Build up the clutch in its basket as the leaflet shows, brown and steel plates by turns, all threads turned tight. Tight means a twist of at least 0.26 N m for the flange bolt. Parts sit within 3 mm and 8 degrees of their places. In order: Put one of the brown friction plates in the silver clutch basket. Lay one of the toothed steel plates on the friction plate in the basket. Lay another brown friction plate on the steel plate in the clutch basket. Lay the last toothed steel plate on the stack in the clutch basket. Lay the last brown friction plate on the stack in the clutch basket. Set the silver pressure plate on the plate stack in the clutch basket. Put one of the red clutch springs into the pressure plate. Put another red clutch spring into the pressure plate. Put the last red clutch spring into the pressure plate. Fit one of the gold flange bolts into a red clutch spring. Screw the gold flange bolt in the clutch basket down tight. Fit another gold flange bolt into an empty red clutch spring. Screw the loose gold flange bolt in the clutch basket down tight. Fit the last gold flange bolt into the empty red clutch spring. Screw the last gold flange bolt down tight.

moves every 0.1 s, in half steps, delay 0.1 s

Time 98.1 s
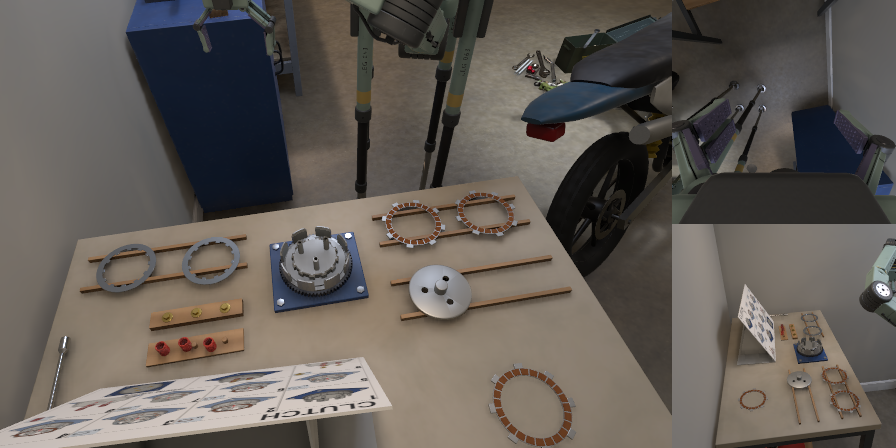C550 R445605453500600500400500507120e523572417

hold
B504498500
B513491500
B526483500
B537475500
B546470500
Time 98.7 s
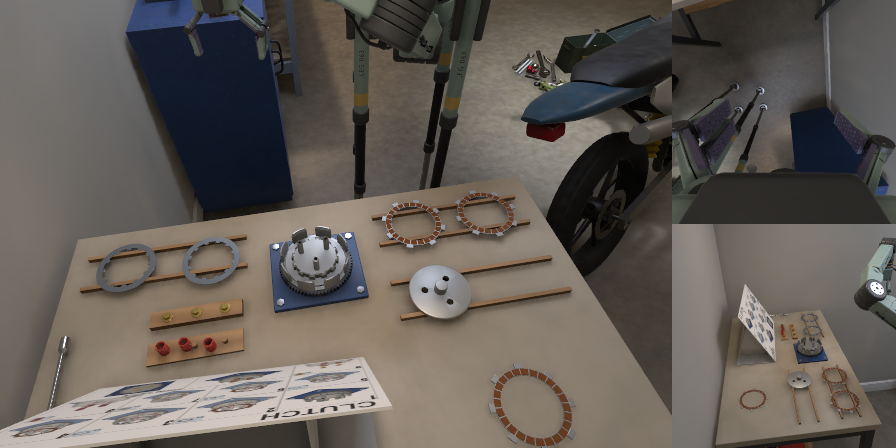C550 R440605447500600500400500507120e520572412

B549467500
B549468499
B544471499
B537476500
B525484500
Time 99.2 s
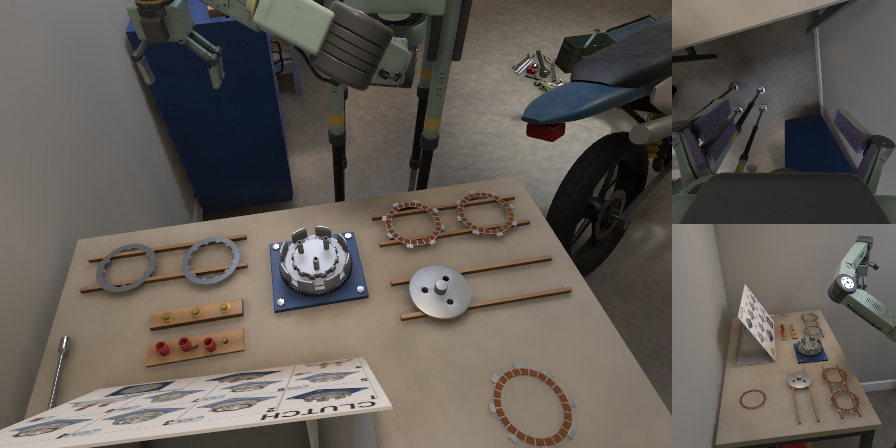C550 R422605423500600500400500507120e501572389

B512492500
hold
hold
hold
hold
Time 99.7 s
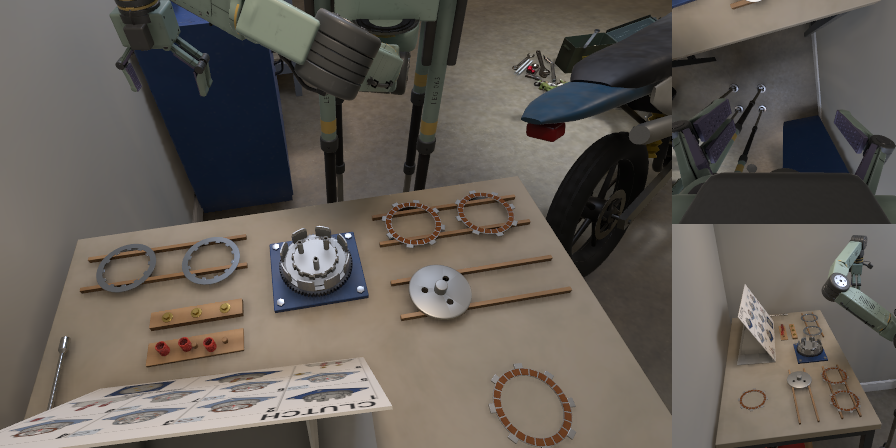C550 R419605419500600500400500507120e497572382

hold
hold
R518506495500500500460
R538514489500498500460
R564522482500498500460
R586528478500496500460
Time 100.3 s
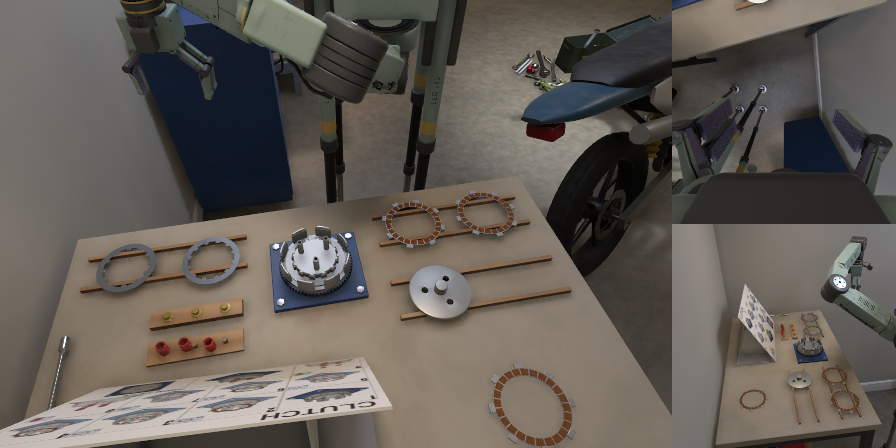C550 R422606418500600500400500506115e500573381

R599532474500496500460
R600532472501496498460
R602534472501494498460
R604534473499494497460
R604534473499494497460
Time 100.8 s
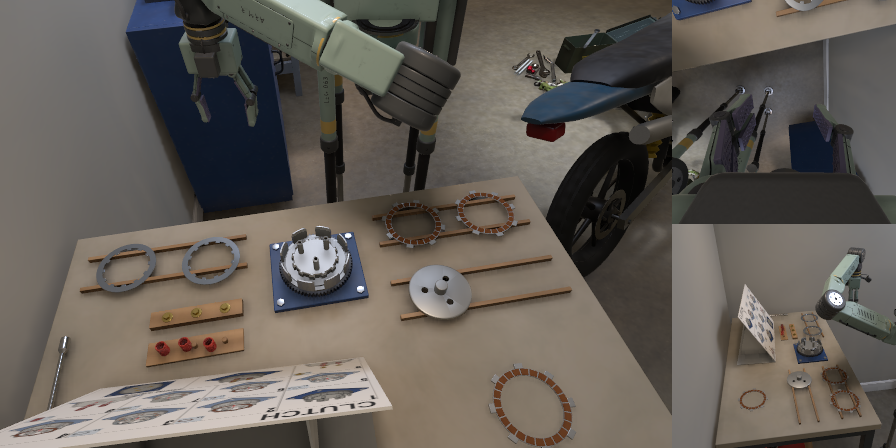C550 R450616410499600500400499502067e532583374

R602534472501494498465e617532515
R605534471501494498500e633518535
R604532473499494497500e634502555
R604534473499492497500e631514562
R604534473501492498500e627512579
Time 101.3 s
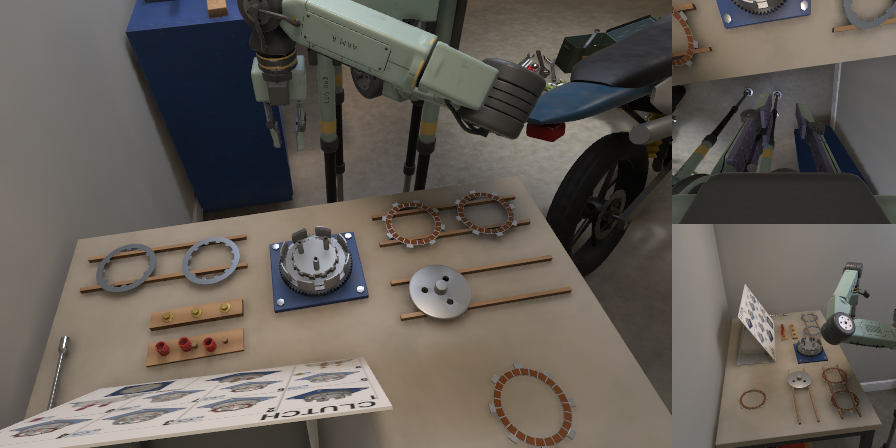C550 R475624404499600499400499497027e558588380

R601534473501494498500e619506595
R601532473501494498500e610506606
R601532473501494498500e599512611
R602534472501494498500e588512618
R602534472499494497500e573522611
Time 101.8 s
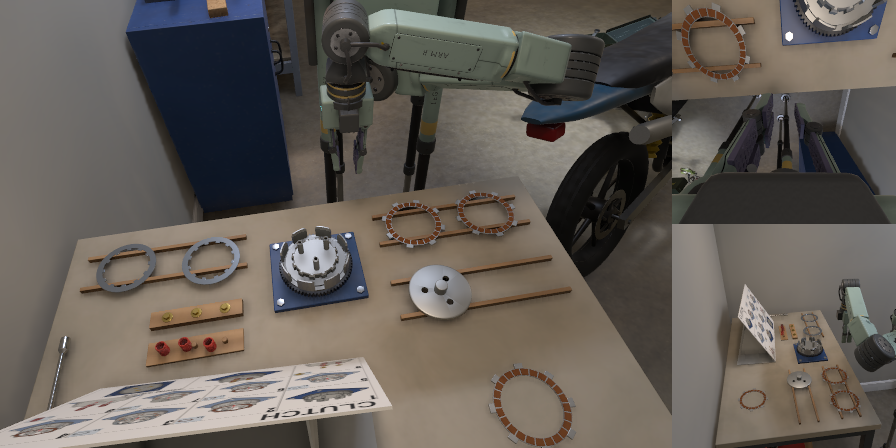C550 R505634396499600501401499490028e594593412

R602534472498494499500e559520613
R601534473498494499500e546508616
R602534472499494497500e536504610
R600534472e528524588
R591536474498496499500e521542566
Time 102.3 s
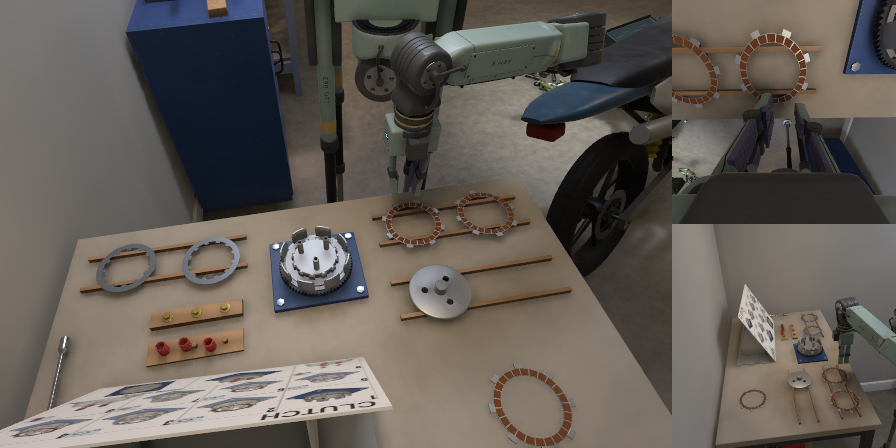C550 R532643388499600500401499485028e607599440

R565536481
R538532489
R516520494499500497500
R505508496
R501502498
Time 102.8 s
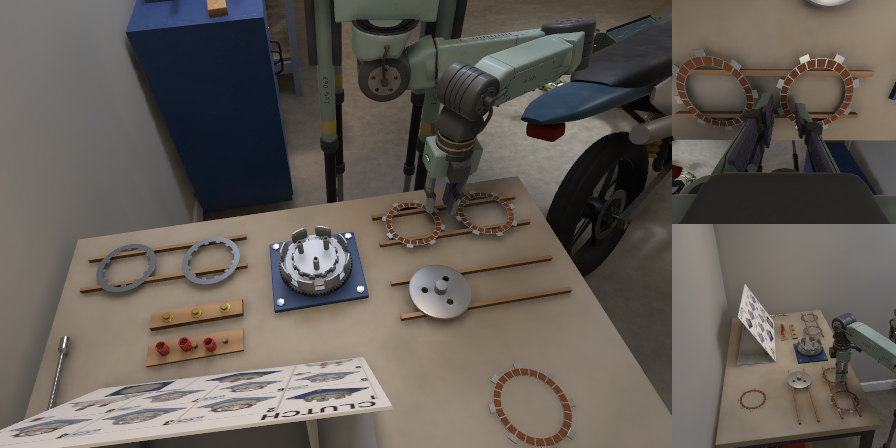C550 R544650385499600500401499484028e609605447

hold
hold
hold
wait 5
R501512498
R501526498
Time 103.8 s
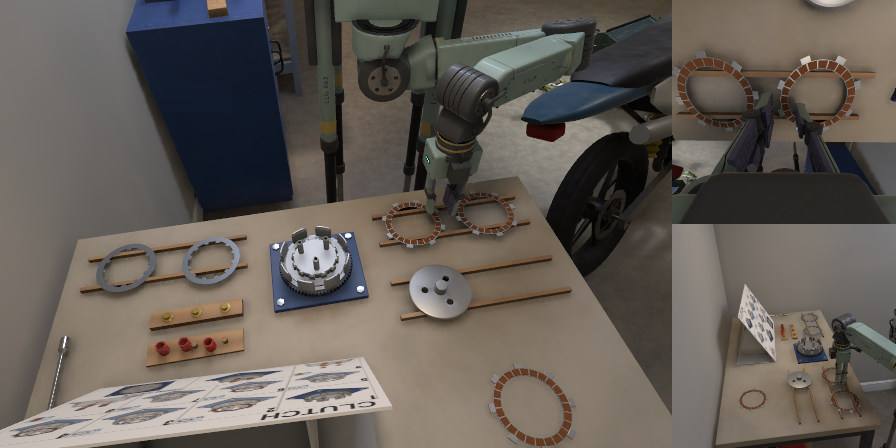C550 R544651385500600500401500483028e609605447

R501534498
R501532498
R500526500
R502516501
R502508501
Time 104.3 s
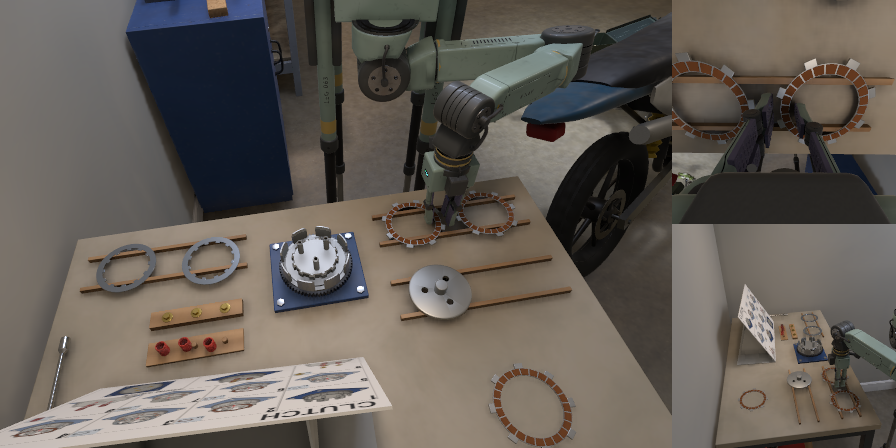C550 R545659385500600500401500483028e609610447

hold
hold
R498500499500500500485
hold
hold
hold
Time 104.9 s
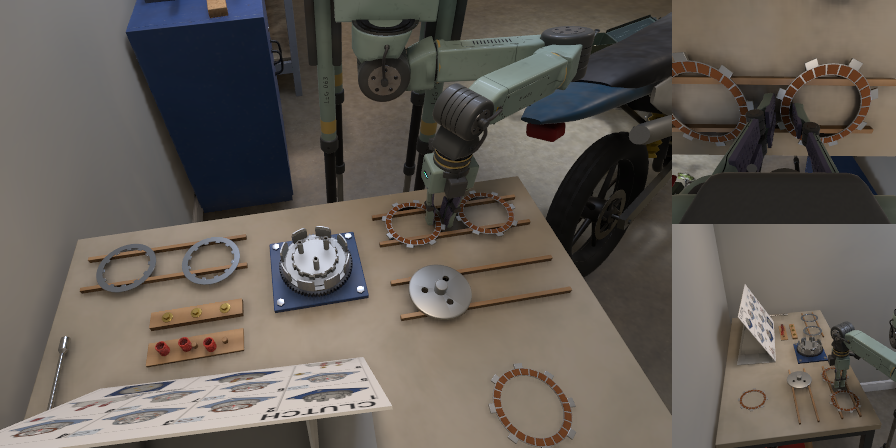C550 R545659385500600500401500483019e609610447

hold
hold
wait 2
R500484500
R500466500500502500500
R497440498500506500500e494464494
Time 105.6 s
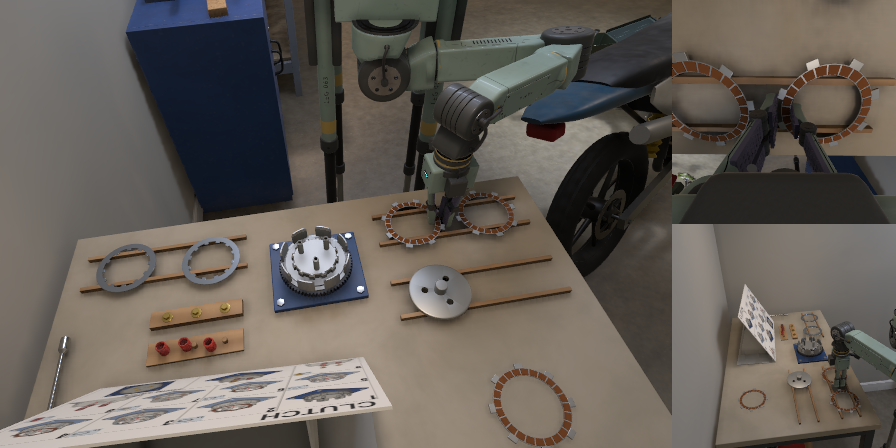C550 R545658384500600500401500483017e609609447

R488422492500510500500e486424493
R472412481500514500500e477414470
R450418470502518501500e474430442
R430446457502520501500
R416472445500520500500
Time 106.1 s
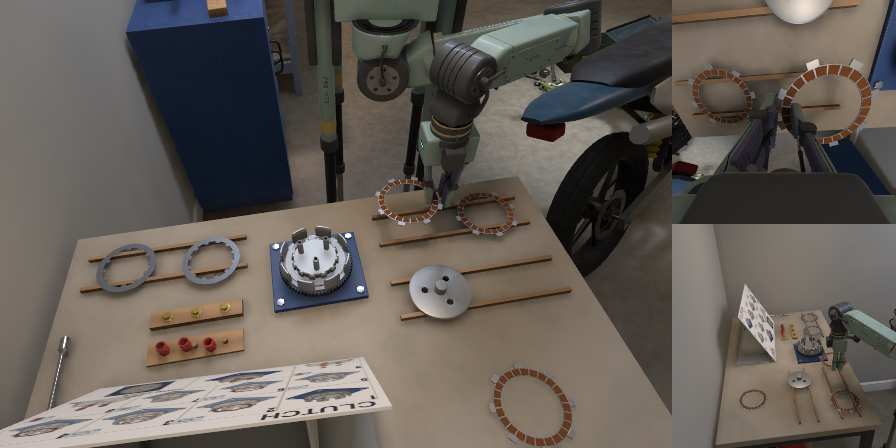C550 R539638381500600500400500494017e605593440

R409492442500520500500
R405498440499522502500e449498385
R407502441499522502500
R409502442499520502500
R411504442497516501500
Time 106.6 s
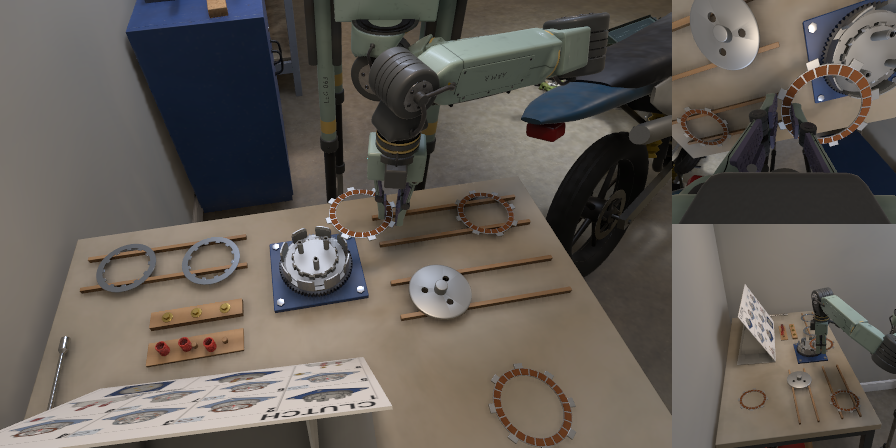C550 R515635366500600501401500513017e592588411

R417508448497514501500
R435516460
R462522475499504502500
R484518487
R498508496
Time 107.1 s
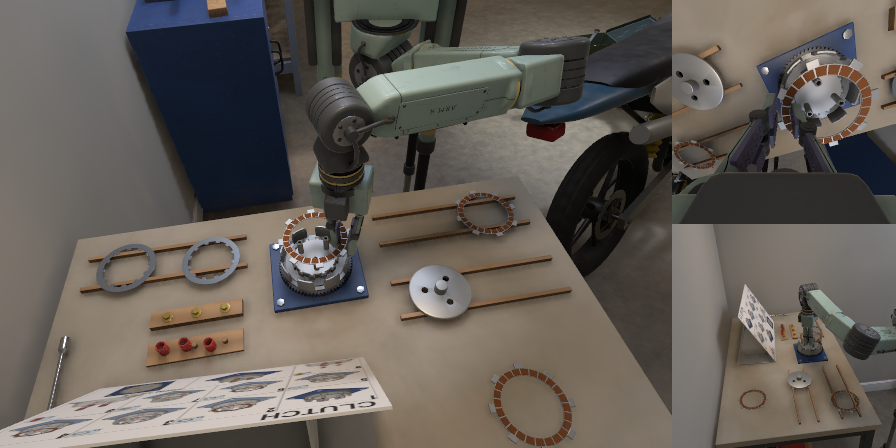C550 R497638354500600501403500523017e577587393

hold
R502502501
R500502500
hold
hold
